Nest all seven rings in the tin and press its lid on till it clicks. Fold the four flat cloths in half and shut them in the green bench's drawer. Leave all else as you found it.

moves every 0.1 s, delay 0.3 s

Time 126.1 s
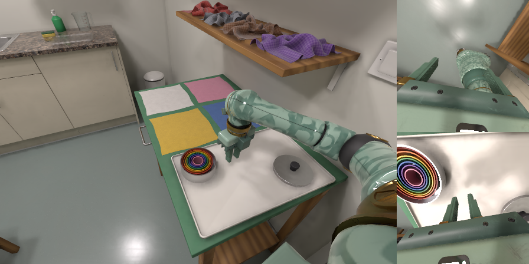C542 R529622353500600500584500555031e589575317 L417617251500600500583499555110e373562193 E467542

R551501497500500499508e532436488
R539501497500499499500e514411504
R530500498e495408514
R529499500500501500508e490432507
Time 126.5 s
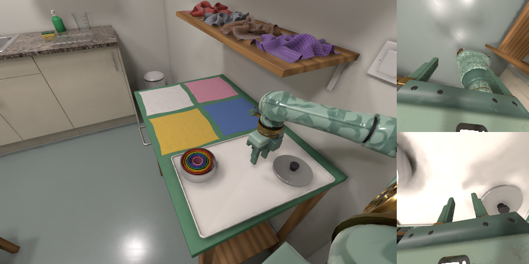C542 R551623352499600500584501554047e606562308 L417617251500600500583500555110e373562193 E467542

R537500499
R547501498
R543501499
R527504499
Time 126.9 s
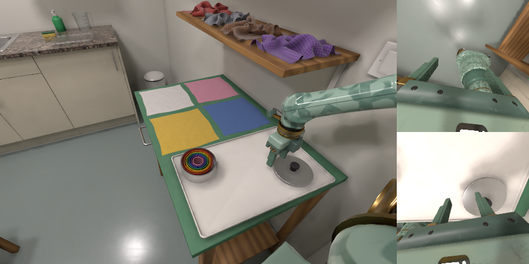C542 R566623351500600500583500555055e608528311 L417618251500600500583500555110e373562193 E467542

R513504499
R504502499
hold
hold
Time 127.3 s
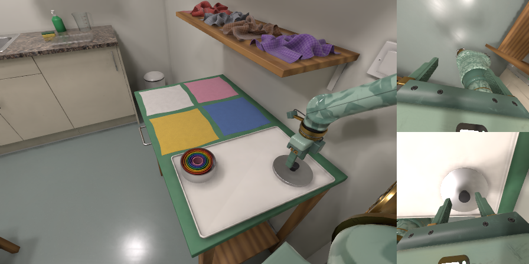C542 R580625351500600500584500555055e608518308 L417617251500600500583500555110e373562194 E467542

R500500500
R501505499
R501511498501500500490
R501516498
R500518499500501500496
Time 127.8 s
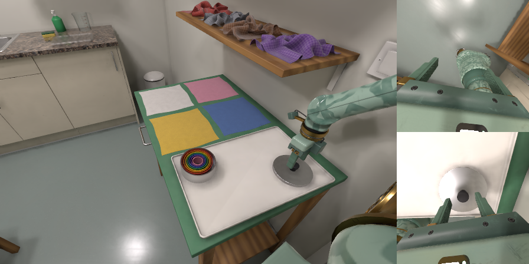C542 R581625351500600500584500555055e608519308 L417617251500600500583500555110e373562194 E467542

R500514500
R501509500
hold
hold
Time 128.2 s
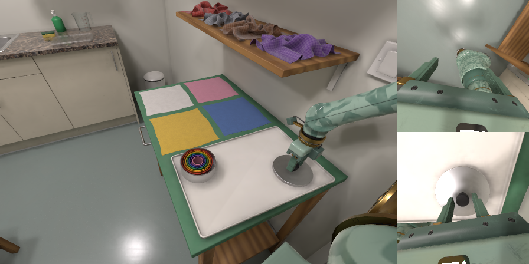C542 R581631351500600500584500554041e609524308 L417617251500600500583500555110e373562194 E467542

hold
R500501500500500500494
hold
hold
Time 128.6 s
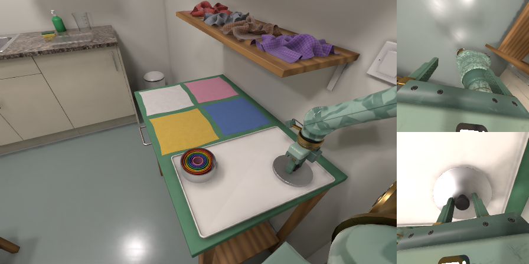C542 R581634351500600500584500554041e609526309 L417617251500600500583500555110e373562194 E467542

hold
R500501500500500500464
hold
hold
hold
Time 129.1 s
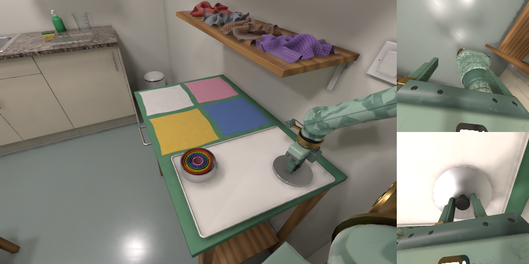C542 R581634351500600500584500554036e609526309 L417617251500600500583500555110e373562194 E467542

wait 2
R500496500
R499490499
R494483496
R486480491
R472484482
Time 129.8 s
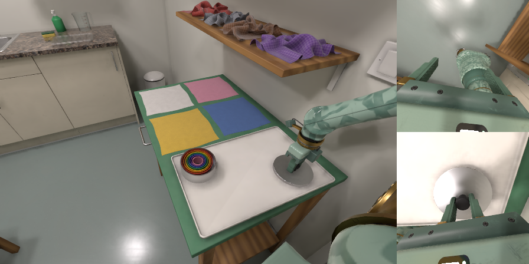C542 R581633350500600500584500554028e609526308 L417617251500600500583500555110e373562193 E467542

R461490475
R455493472
R455493473
R461494481499499500500
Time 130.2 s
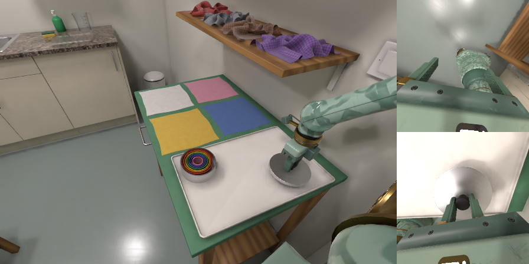C542 R573626345500600500584500554028e607519308 L417617251500600500583500555110e373562194 E467542

R468495489
R471496493e510545499
R473495495e516580487
R474495500e507595484
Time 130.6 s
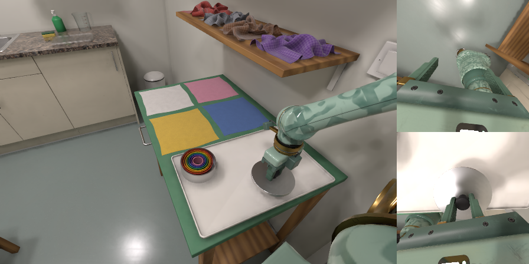C542 R557623336501600500584499555028e606522311 L417617251500600500583500555110e373562194 E467542

R473495503501501500500e489578495
R469496504
R468496506
R465497511
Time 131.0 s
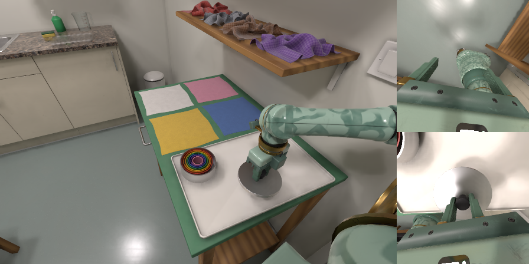C542 R543621335500600500584500554028e610551307 L417617251500600500583500555110e372562194 E467542

R463499516
R460499518
R459499519
R460499518
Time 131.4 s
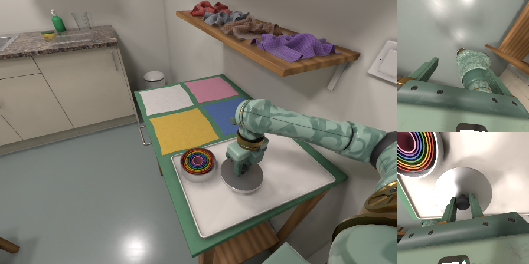C542 R529619338501600500584499554028e599570312 L417617251500600500583500555110e373562194 E467542

R461499518e458513513
R460499518
R462500518500500501500
R472503514
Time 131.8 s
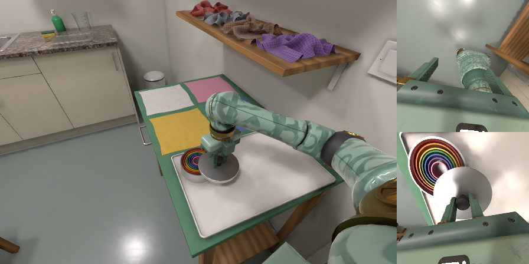C542 R511619346501600500584499554028e580577321 L417617251500600500583500555110e373562194 E467542

R484505508
R494503504
hold
hold
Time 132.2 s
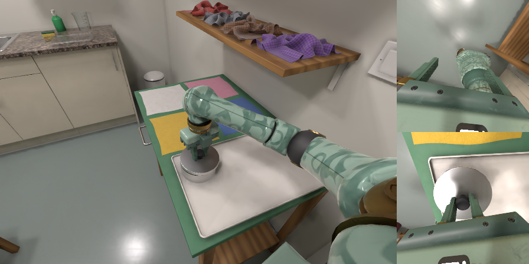C542 R497619353501600500584500555028e563580325 L417617251500600500583500555110e373562193 E467542

R500500499
hold
R501500499
R502501499
R502503498
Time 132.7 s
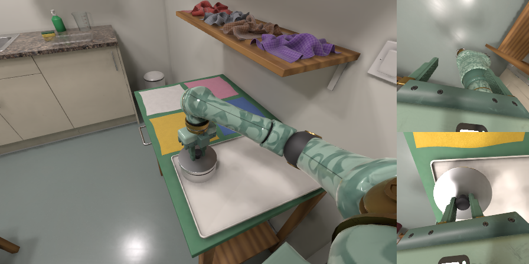C542 R496620353500600500584500555028e561581325 L417617251500600500583500555110e373562193 E467542

R501503499
R501503500
R500503499
R500503499
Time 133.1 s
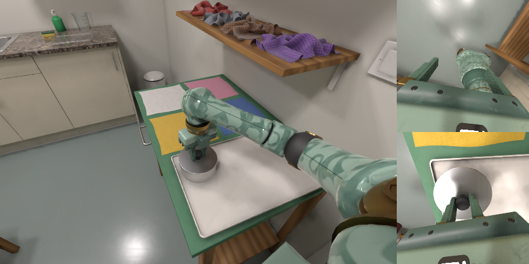C542 R496621353500600500584500554028e562582325 L417617251500600500583500555110e373562193 E467542

R500503500
R500503500
R500503499
R501503499
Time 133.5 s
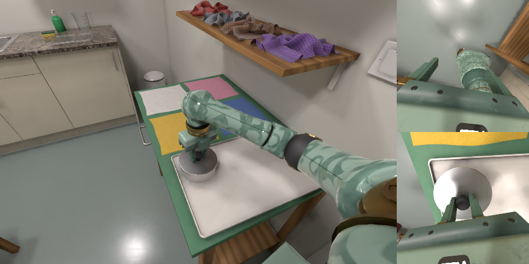C542 R496622353500600500584500555028e562582324 L417617251500600500583500555110e373562193 E467542

hold
R501503500
hold
hold
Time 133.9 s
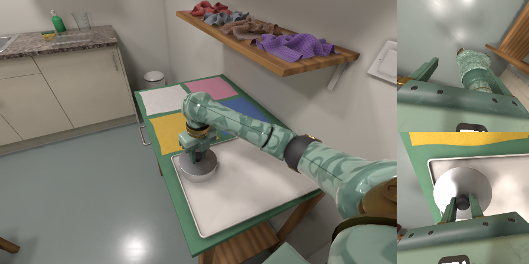C542 R496623353500600500584500554028e561583324 L417617251500600500583500555110e373562194 E467542

R501504500
R501505500e498505496
R501506500
hold
R501507500
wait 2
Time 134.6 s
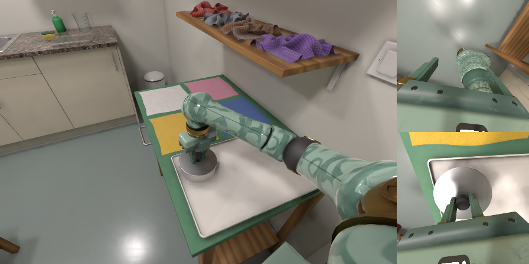C542 R496624353500600500584500555028e561584324 L417617251500600500583500555110e373562194 E467542

hold
R501509500
hold
R501510500
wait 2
R502511500
R502512500
R502513500
R501513500
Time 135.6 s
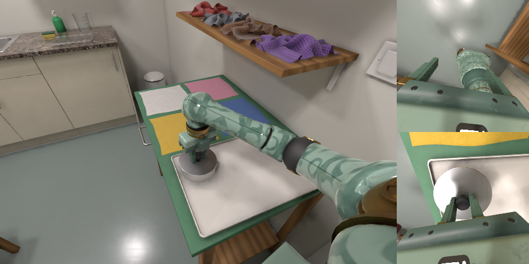C542 R496624354500600501584500554028e561584324 L417617251500600500583500555110e373562194 E467542

hold
hold
R502514500
R502515500
R502516500
R502517500
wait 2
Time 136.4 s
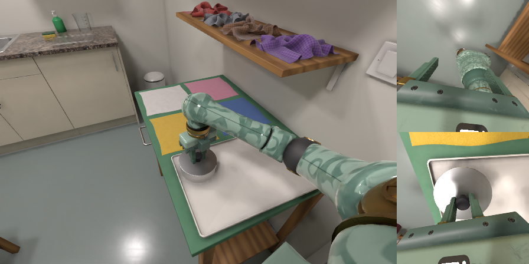C542 R496624354500600501584500554028e561584324 L417617251500600500583499555110e373562195 E467542

R502514500
R501510500
R501506500
R501502499
R501500499
R501499499
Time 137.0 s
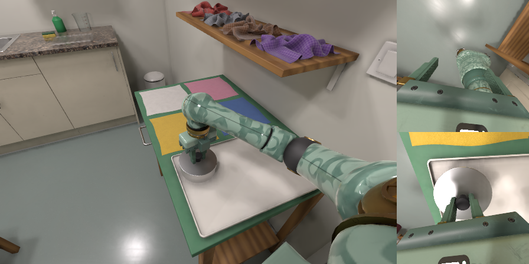C542 R496624354500600501584500554028e561584324 L417617251500600500583500555110e373562194 E467542

R501498499
R500496500
R500495500
R500495500
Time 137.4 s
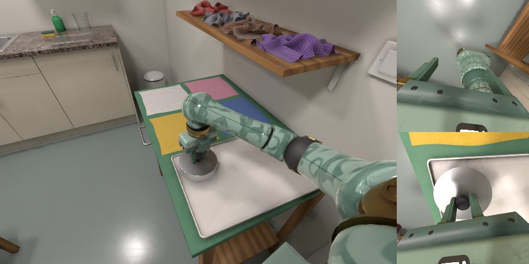C542 R496624353500600500584500555028e562584323 L417617251500600500583500555110e373562193 E467542

R500495500
R500495500
hold
hold
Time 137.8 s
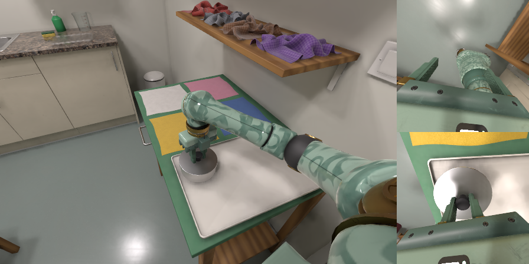C542 R496622353500600500584500554028e561583324 L417617251500600500583500555110e373562193 E467542

hold
R500501499
R500502499
R500502499
R501502499
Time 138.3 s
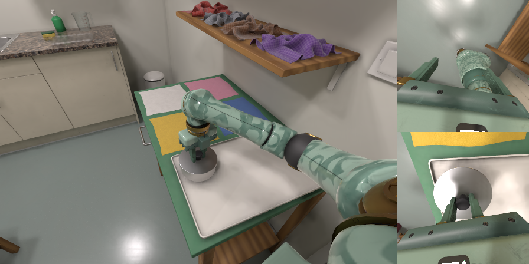C542 R496622353500600500584500554028e561582324 L417617251500600500583500555110e373562193 E467542

R501503499
R500502500
R500501500
hold
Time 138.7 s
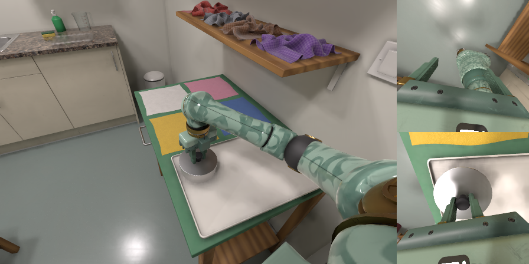C542 R496623353500600500584500555028e561583324 L417617251500600500583500555110e373562193 E467542

hold
R500500500500500500505
hold
R500500500500500500522
hold
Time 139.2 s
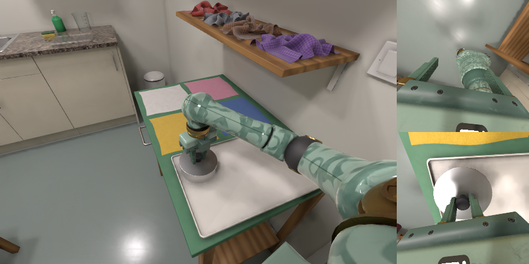C542 R496624353500600500584500554028e562583323 L417617251500600500583500555110e373562194 E467542

hold
hold
R500496499
R500489499
R500481500e500491507
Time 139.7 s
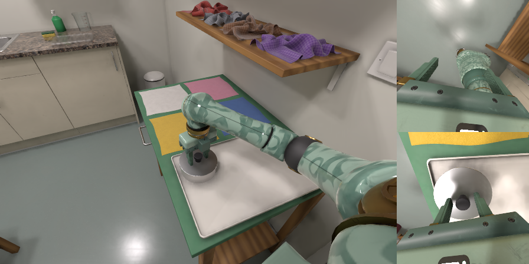C542 R496624353500600500584500554050e562583323 L417617251500600500583500555110e373562194 E467542

R500474500e500486509
R499474497500496500500e500485509
R496481491499489500500e498489506
R494487487499484500500e496494504
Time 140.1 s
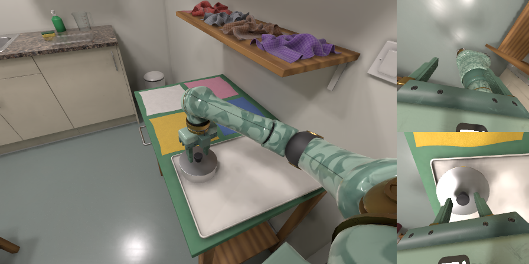C542 R496619353500600501584500554050e562581325 L417617251500600500583500555110e373562194 E467542

R492489485500482500500e496493505
R494492488500487500500
R498495495500494500500
hold
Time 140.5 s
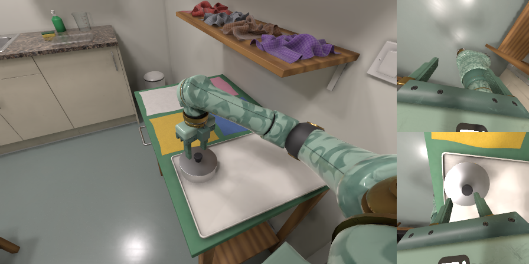C542 R494610349500600500573500568050e561576328 L417617251500600500583500555110e373562194 E467542

R500500500
hold
hold
hold
B501502498
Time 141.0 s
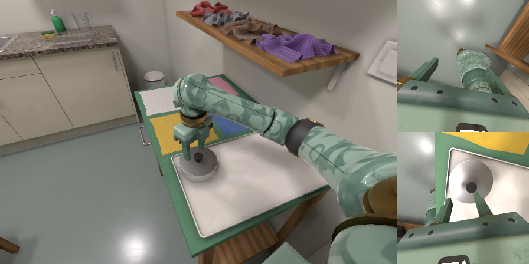C542 R493608347500600500567500574050e561575329 L417617251500600500583500555110e373562193 E467542

B504506494
B506511489
B509515484
B511519480
B514522476
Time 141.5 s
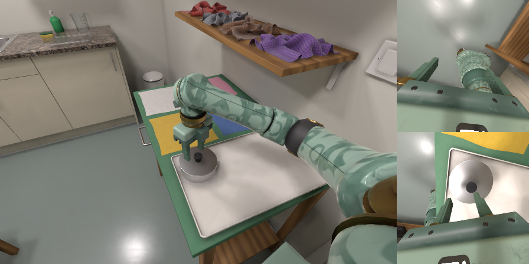C542 R493608347500600500567500574050e561575329 L417617251500600500583500555110e373562193 E467542

B517526471
B519530467
B520534464
B523537461
